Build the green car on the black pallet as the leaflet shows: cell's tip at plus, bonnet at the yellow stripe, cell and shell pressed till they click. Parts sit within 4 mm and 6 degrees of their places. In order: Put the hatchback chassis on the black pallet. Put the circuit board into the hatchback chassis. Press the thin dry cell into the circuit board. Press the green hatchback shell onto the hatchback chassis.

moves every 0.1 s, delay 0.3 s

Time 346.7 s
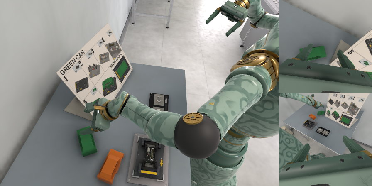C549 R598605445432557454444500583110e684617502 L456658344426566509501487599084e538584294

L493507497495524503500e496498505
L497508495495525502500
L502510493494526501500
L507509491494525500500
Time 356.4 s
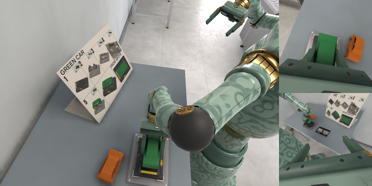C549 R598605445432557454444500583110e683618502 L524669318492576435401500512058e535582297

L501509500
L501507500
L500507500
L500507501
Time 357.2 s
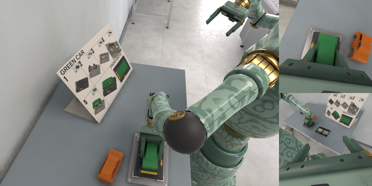C549 R599605445432557454444500583110e683618502 L525677318492575435401500512058e534590298

L500503500
L500501500
L500498499
L500497500
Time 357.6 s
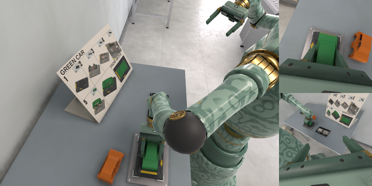C549 R599605445432557454444500583110e684618502 L525677318491575435401500512058e534590298

L500497500
hold
hold
hold
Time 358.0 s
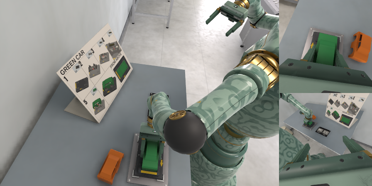C549 R598605445432557454444500583110e683618502 L524676318492576436401500512058e534588298

hold
L500502500
L500504500
L501503500
L501502500500500500524
hold
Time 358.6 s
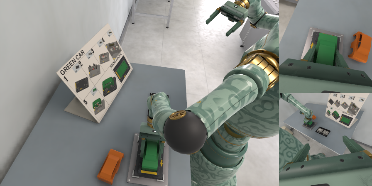C549 R598605445432557454444500583110e683618502 L524677318492576435401500512058e534589298

hold
hold
L500497501
L501487504
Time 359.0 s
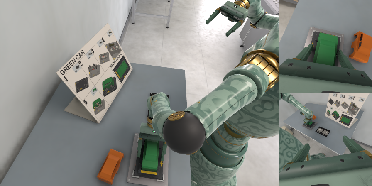C549 R598605445432557454444500583110e683618502 L524677318492575435401500512082e534590298

L501476506
L502470508
L502467509e504488497
L502465511e504490496
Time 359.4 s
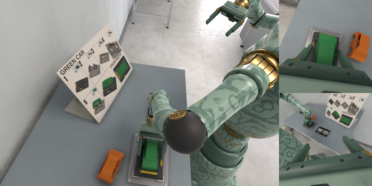C549 R598605445432557454444500583110e683618502 L525675318492576435401500512082e534588298

L502464512500500500529
L502470510
L501480508
L500490504
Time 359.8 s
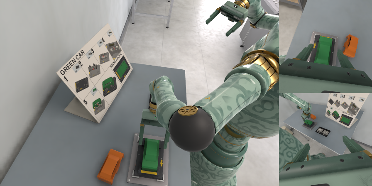C549 R598605445432557454444500583110e683618502 L525659324492576436401499512082e536582296

hold
hold
hold
hold
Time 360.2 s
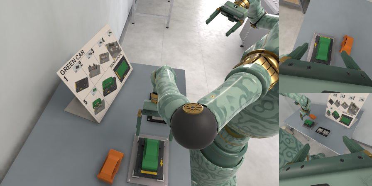C549 R598605445432557454444500583110e684618502 L526651327492576436401500512110e536580296

hold
hold
L501499500
hold
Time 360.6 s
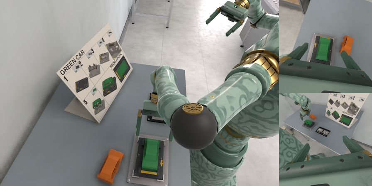C549 R598605445432557454444500583110e684618502 L526651327492576435401500512110e536580296

hold
hold
hold
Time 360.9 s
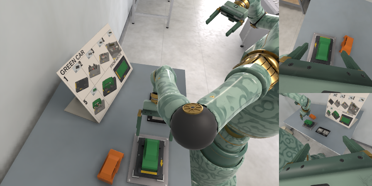C549 R598605445432557454444500583110e684618502 L526651327492576435401500512110e536580296

L500500500
done
